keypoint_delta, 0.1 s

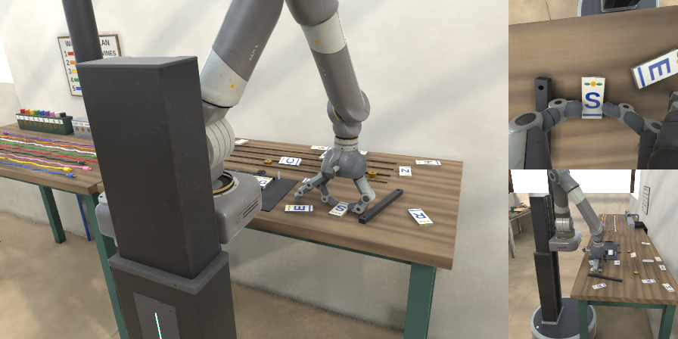R 207 516 944, -3 100 2, -80 -4 61, 30, tips 0 -29 158, 30 125 157, 0 24 161, -30 125 157. Base. Camera 1382, -2 38 92, 100 6 0

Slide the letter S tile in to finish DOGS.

R500499500487500510514501490t500503498i500493506m500496497r500493506 B500500500
